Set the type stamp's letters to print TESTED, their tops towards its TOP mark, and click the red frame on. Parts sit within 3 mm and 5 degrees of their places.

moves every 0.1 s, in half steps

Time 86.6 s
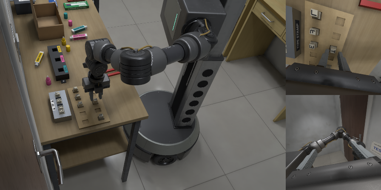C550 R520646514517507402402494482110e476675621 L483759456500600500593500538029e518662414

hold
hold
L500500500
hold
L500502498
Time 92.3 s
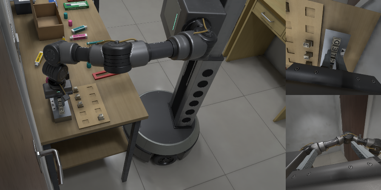C550 R520646514517507402402494482110e476675621 L445760443500600500406500466019e503671433

hold
hold
hold
L500496500500500502507
L500490500
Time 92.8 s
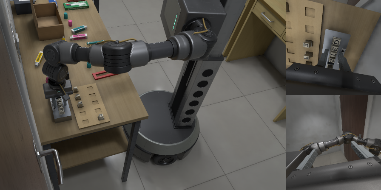C550 R520646514517507402402494482110e476675621 L445760443500600500406500466033e503671433

L502480500
L504470501
L511470504500498500496
L527480508
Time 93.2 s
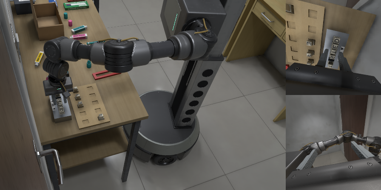C550 R520646514517507402402494482110e476675621 L446755443499600500406499465029e504668431

L550496515500498498500e527484459
L572510519500498500500e535480448
L581518523500498500500e538488447
L577518522500496500500e532500456
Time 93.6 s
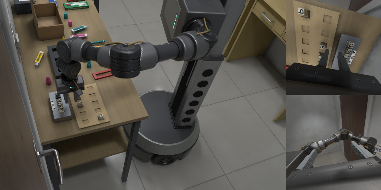C550 R520645514517507402402494482110e476675621 L459756447499600499407499464029e511665422

L556514516e523502470
L531514508e512506484
L511512504502500498500
L502508502
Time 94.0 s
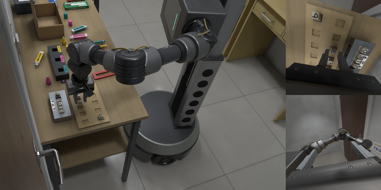C550 R520646514517507402402494482110e476675621 L467759449499600499407499463029e514666417

L500504500
hold
hold
hold
L500512500
